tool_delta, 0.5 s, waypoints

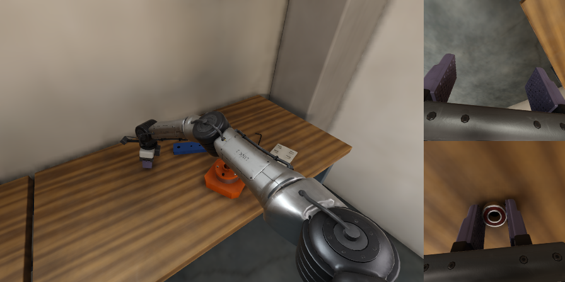R -279 637 611, -20 98 -2, -6 0 100, 31. L -366 357 -72, 0 100 0, 26 0 97, 94. Base. Head -75 40. Camera 1515, 0 65 76, 100 0 0

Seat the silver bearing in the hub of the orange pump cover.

R478492468502500492470 L500500500
